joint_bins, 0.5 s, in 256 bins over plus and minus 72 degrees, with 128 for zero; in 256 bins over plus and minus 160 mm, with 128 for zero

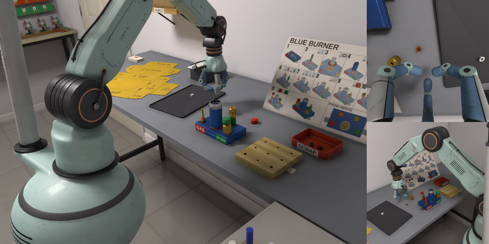R joints -2 37 84 -1 52 -44, 555 24 925, -1 0 -100, 69 73 -1, 20, tips 0 -20 132, 15 9 131, -15 9 131. Torso joints 276. Base. Camera -367 -664 1404, 64 61 -46, 65 -75 -9

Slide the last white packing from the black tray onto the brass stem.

113 137 113 125 135 145 40 128 128 128 128 128 128 128 128 128 128 128 128 128
